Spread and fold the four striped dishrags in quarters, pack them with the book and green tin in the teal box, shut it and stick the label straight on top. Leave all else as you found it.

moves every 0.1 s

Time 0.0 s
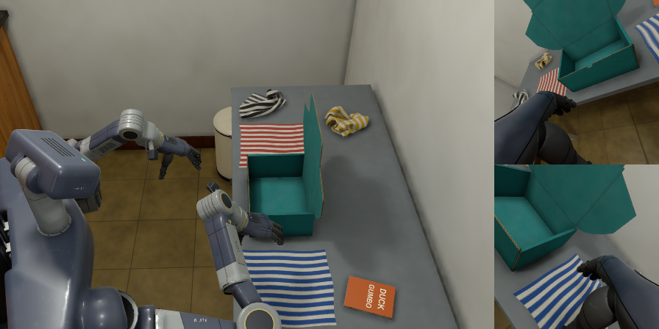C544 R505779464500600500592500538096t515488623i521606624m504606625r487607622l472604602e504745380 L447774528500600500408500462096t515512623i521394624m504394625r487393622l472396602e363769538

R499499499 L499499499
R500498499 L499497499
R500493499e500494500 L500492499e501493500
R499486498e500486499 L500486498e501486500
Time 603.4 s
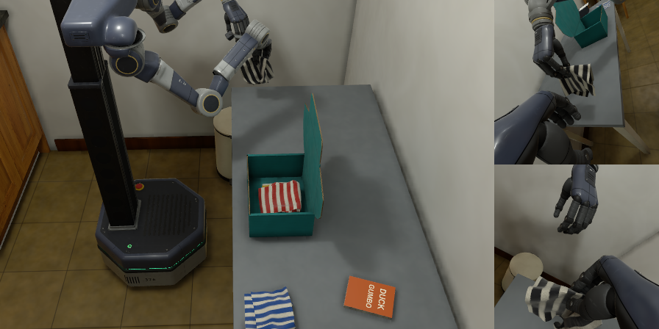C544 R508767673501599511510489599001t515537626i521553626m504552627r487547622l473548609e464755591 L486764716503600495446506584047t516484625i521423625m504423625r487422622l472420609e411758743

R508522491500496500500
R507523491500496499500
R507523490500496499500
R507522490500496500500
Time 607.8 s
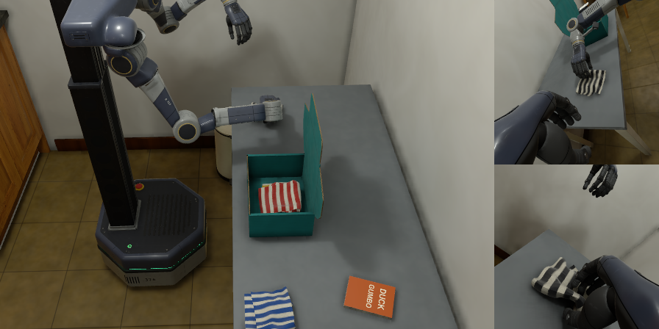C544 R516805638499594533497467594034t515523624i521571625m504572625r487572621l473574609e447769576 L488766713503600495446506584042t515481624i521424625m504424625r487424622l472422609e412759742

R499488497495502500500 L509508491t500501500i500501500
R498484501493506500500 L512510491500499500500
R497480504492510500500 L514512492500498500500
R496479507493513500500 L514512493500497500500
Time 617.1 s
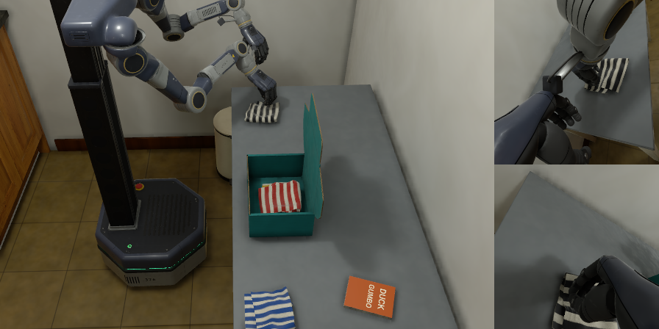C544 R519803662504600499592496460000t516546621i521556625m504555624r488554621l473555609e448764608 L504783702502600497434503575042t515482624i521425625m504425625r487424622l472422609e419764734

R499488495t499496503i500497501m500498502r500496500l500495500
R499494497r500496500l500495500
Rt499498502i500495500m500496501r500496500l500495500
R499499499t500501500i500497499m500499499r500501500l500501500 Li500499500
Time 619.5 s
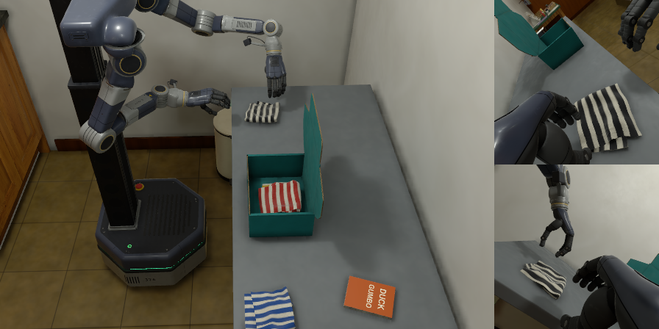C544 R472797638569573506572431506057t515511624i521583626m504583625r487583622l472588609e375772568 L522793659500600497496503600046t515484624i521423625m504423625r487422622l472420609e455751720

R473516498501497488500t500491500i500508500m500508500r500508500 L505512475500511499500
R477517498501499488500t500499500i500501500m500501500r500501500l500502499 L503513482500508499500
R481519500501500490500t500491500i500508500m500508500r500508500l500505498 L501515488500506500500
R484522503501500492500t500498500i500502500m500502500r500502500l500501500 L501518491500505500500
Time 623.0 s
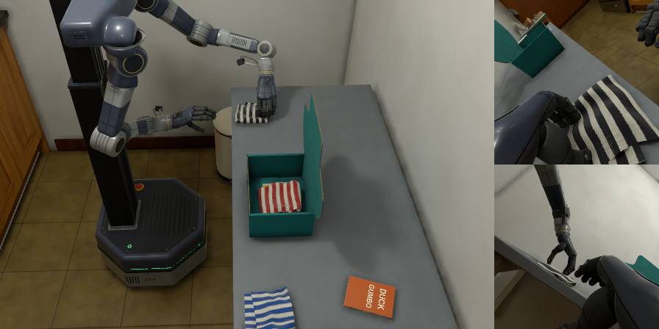C544 R459814640584553509553415506078t515500625i521594626m504593625r487594622l472595607e383775566 L512809650500600496503504600047t514484625i521423625m504423625r487422622l472420609e450759714

L481501500500496500500
L480501500500495500500t502500500
L478501500500494500500
L478501500500494501500
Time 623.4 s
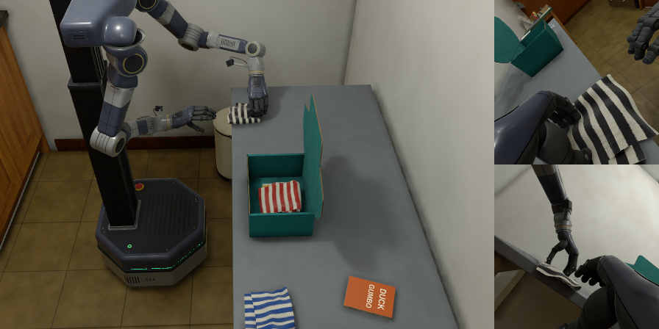C544 R459814640584553509553415506078t515500625i521594626m504593625r487594622l472595607e383775566 L504809650501600496495504600046t515484625i521423625m504423625r487422622l472420609e441765717

L480501500500494501500t502501500
L483501500500495500500
L486501500500496500500t502501500
L490501500
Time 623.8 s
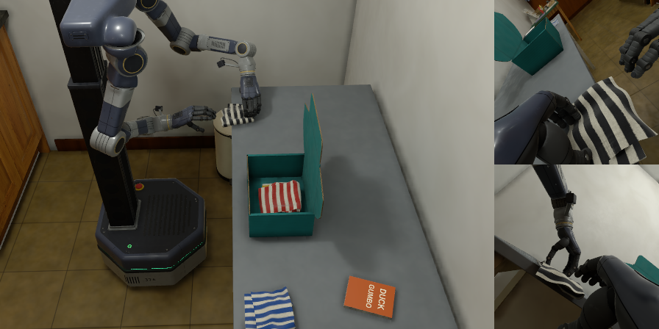C544 R459814640584553509553415506078t515500625i521594626m504593625r487594622l472595607e383775566 L497809651501600496488504599047t515484624i521423625m504423625r487422622l472420609e432769717

hold
hold
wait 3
R500500500
R502499501m500501500 L498501500
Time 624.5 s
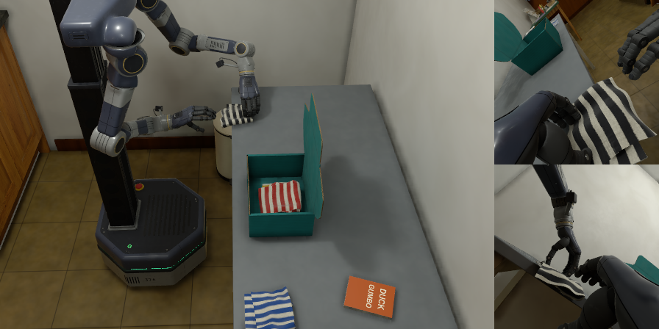C544 R459814640584553509553415506078t515500625i521594626m504593625r487594622l472595607e384775566 L497809651501600496488504599047t515484624i521423625m504423625r487422622l472420609e431770717

R505499502 Lt501500500
R506499503t500499500l500501500 L498501500
R507499504500501500500 L497501500
R509498504i500501500m500501500r500501500
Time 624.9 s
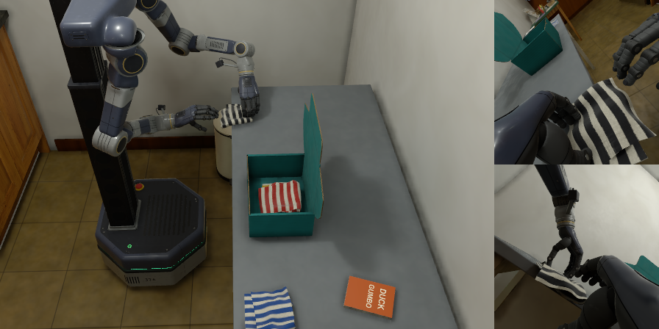C544 R462814641584553509553415505079t515499624i521594626m504593625r487594622l472595607e385776568 L496809651501600496488504599047t515484624i521423625m504423625r487422622l472420609e431770717

R510498504 L498501499
R510499505m500501500l500502499 L498501499
R510499505 L497501500
R510498504500501500500t500499500i500501500m500501500r500501500
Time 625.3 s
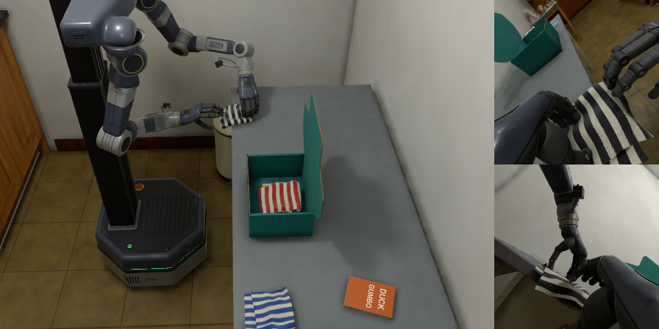C544 R467814643584553509553415505080t515499624i521594626m504594625r487595622l473594607e388777570 L496809650501600496488504599047t515484624i521423625m504423625r487422622l472420609e430770716

R510498504 L498501500t500501500
R510498504m500501500
R510498504
R510498504t500504500i500497500m500496500r500496500l500499500
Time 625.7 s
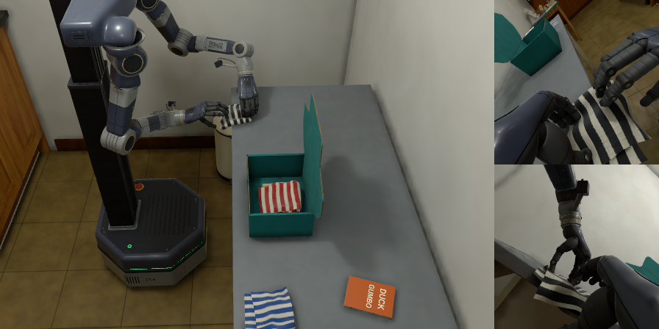C544 R472813645584553508553415505082t515498624i521595626m504595625r487596622l473594607e391778572 L495809650501600496488504599047t515484624i521423625m504423625r487422622l472420609e430771716

R511498504 Lt501500500
R511498503t500504500i500497500m500495500r500495500l500496501 Li501500500
R511498503t500504500i500497500m500495500r500495500
R510498503t500508500i500493500m500491500r500492500l499497500
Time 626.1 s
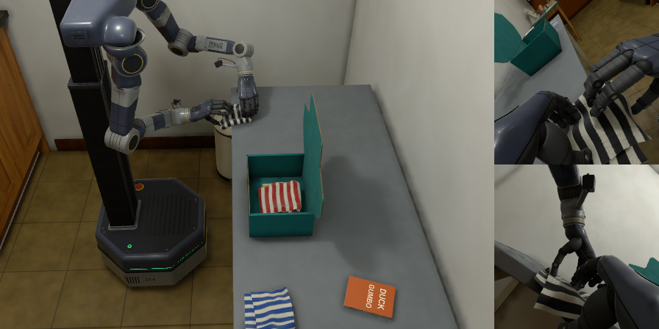C544 R477812647584553508553415505073t515503625i521592626m504590625r487590622l474587610e393779573 L495809650501600496488504599047t515484624i521423625m504423625r487422622l472420609e430771716

R509497503t500511500i500489500m500489500r500489500l499499499 Li500499500
R508496502t500511500i500490500m500492500r500492500l499497499
R506495501t500510500i500489500m500488500r500488500l499496498
R504493500t500510500i500488500m500488500r500488500l499496498 Lt501500501
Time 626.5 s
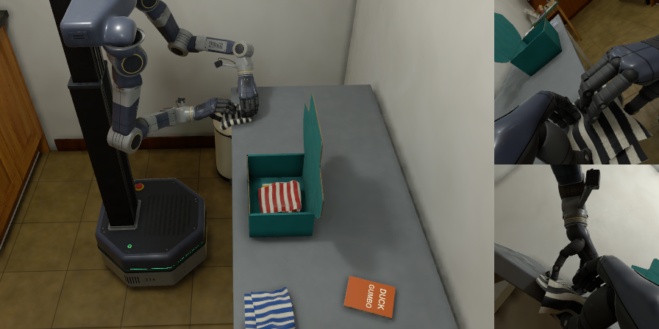C544 R481811648584553508553415505048t515516625i521579626m504577625r487578622l473580610e395779574 L495809650501600496488504599047t515484624i521422625m504423625r487422622l472420609e430771716

R502494500t500510500i500487500m500488500r500488500l499492499
R501496500t500510500i500493500m500494500r500494500l500488500 Lm501499501
R500497500t500504500i500494500m500496500r500496500l500494500 Lm500499500
Rt500504500l500495500
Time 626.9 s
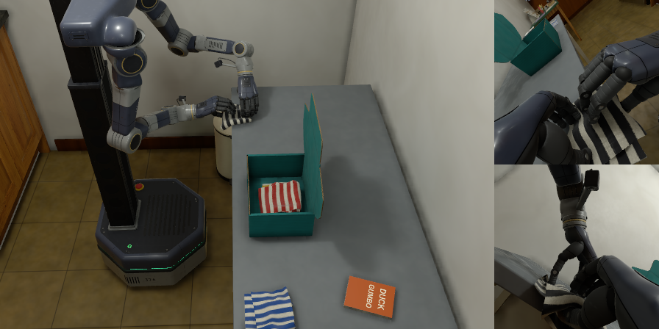C544 R482809648584553508553415505025t515526625i521567626m504566626r487566622l472570609e395779574 L495809650501600496488504599047t515484625i521422625m504422625r487422622l472420609e430771716

Rt500504499i500495499m500498499r500493500l500491500
Rt500503500i500495500m500496500r500496500l500497500
Rt500505500i500495500m500495500r500496500l500495500
Lt501501499
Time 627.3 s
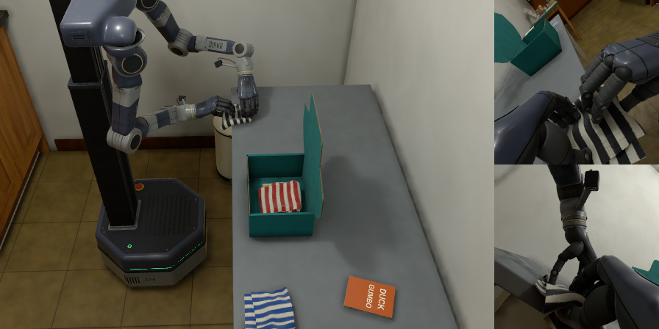C544 R482809648584553508553415505016t515530625i521561626m504562625r487561622l472565609e395779574 L495809650501600497488504599047t515484625i521422625m504422625r487422622l472420609e430771716

Rt500501500m500499500r500496500l500495500
Rt501507498i499494498m500498499r500493500l501493500
Rt501513496i499491498m500496499l501493500
Rt501515495i499491497m501495498
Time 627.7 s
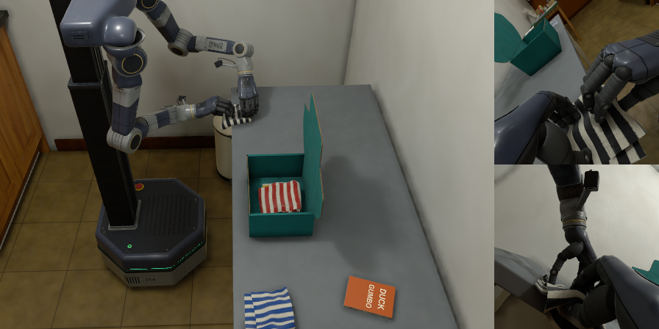C544 R482809648584553508553415505004t516537623i521554624m504558625r487555622l473557609e395779574 L495809650501600496488504599047t515484624i521422625m504422625r487422622l472420609e430771716

Rt501512496i500494498r500498500l500498500 Li500501500
Rt501511496i500493497m500497499r500498500l500499500
Lt501500501m501500501
Rt501511496l500499500
Rm500497499
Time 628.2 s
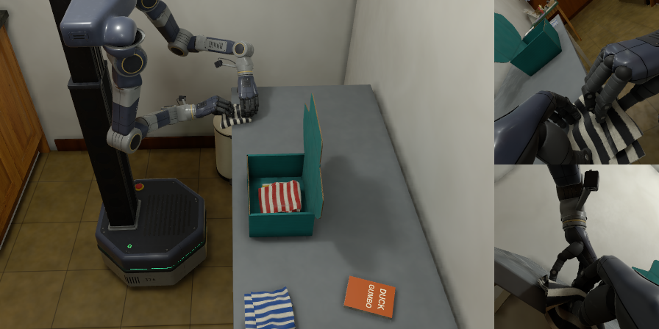C544 R482809648584553508553415505001t516540623i521555625m504556624r487552622l473554609e395779574 L495809650501600496488504599047t515484625i521423625m504422626r487422622l472420609e430771716

Ri499492497r500499500l500499500
Rt501512496
Lt501501500
hold
Ri500491497m501496499l500499500 Lm499500499
Rr500499500
Rt501509497i500493498m500498499r500501500l500501500
Rt500501499i500500499m500503500r500507500l499506500
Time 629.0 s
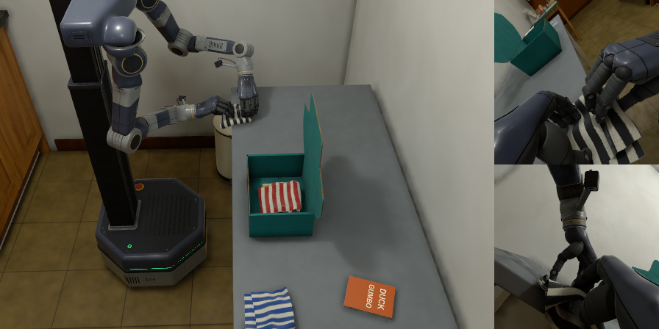C544 R482809648584553508553415505001t516539623i521555625m504556625r487552622l472553609e395779574 L495809650501600496488504599047t515484624i521423625m504422625r487422622l472420609e430771716

Rt499492501i500508500m500508500r501511500l500512500
Rt499490501i500510500m500508500r501508499l500509500
Rt499490502i500509501m500506501r500508500l500507500
Ri500504501l500505500
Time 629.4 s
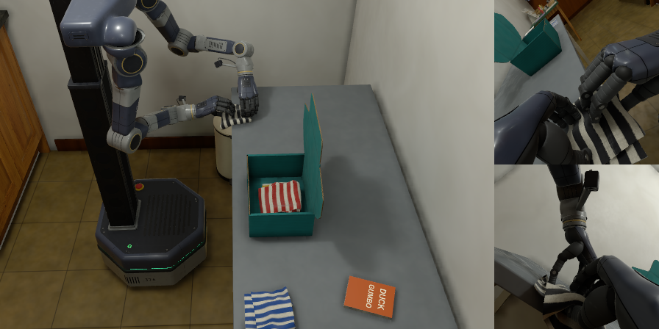C544 R482809648584553508553415505020t515530624i521565625m504564625r488563622l472564609e395779574 L495809650501600496488504599047t515484624i521423625m504422625r487422622l472420609e430771716

Rt500498500i500501500
Rt500501500i500499500m500499500r500501500l500501500
R498500499t500498500i500502500m500503500r500503500l500503500
R496500499t500499500i500501500m500501500r500501500l500501500
R493500499t500494500i500506500m500506500r500506500l500506500 L500501500
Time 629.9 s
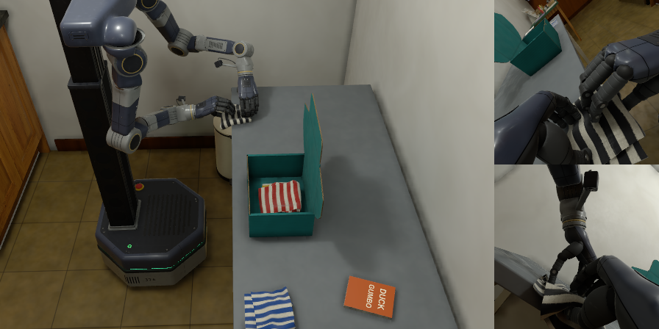C544 R481809648584553508553415505023t515528625i521566626m504566626r487567622l472568609e394779574 L495809650501600496488504599047t515484624i521423625m504422625r487422622l472420609e430771716

R490501499t500498500i500502500m500502500r500502500l500502500 L502501500
R488502499t500492500i500508500m500507500r500507500l500508500 L503501500
R488502499t500497500i500504500m500504500r500503500l500503500 L503501501
R488502499t500492500i500507500m500507500r500507500l501507500 L504501501t499500500
